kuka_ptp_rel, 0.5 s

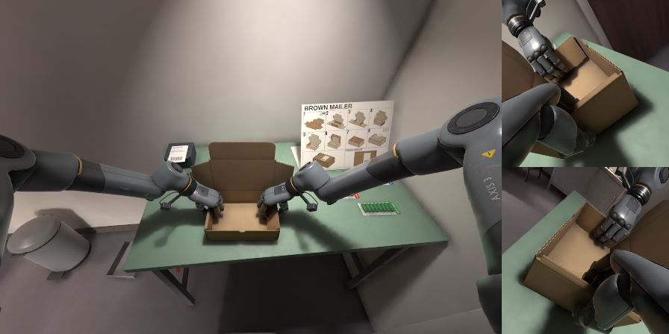R joints 93 48 -137 95 19 19 57, 515 -86 37, 0 -1 -100, 9 100 -1, 28, tips 17 26 123, 26 69 124, 6 72 124, -15 72 121. L joints 84 55 -129 85 -4 33 64, 518 142 26, 0 0 -100, 3 100 0, 4, tips 17 -38 123, 24 -58 125, 6 -59 124, -14 -59 121. Torso joints 716. Base. Head -1 45. Camera 132 -1 654, 71 -1 -70, -1 -100 0

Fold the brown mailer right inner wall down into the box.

R: PTP_REL {A1 0.38, A2 -0.91, A3 -0.49, A4 -0.28, A5 0.00, A6 -0.42, A7 0.65}
R: GRIP(11.0)
R: SET_thumb({thumb_x 1.0, thumb_y 5.4, thumb_z -1.1})
R: SET_index({index_x -0.2, index_y -4.2, index_z -0.3})
R: SET_middle({middle_x 0.0, middle_y -2.9, middle_z -0.2})
R: SET_ring({ring_x 0.4, ring_y -2.1, ring_z -0.1})
L: GRIP(0.3)
